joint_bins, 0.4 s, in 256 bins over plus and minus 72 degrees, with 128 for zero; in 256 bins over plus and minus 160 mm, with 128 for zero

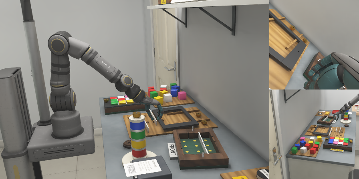R joints -84 -6 -97 134 -56 3 49, 461 -81 1010, 12 -2 -99, 98 -17 12, 13, tips 13 27 105, 17 53 105, 3 52 105. Torso joints 595. Base. Camera 206 -1229 1493, 14 95 -28, 98 -17 -7

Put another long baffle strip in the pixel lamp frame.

186 133 189 133 125 125 137 42 128 128 128 128 128 128 128 128 128 128 128 128 128
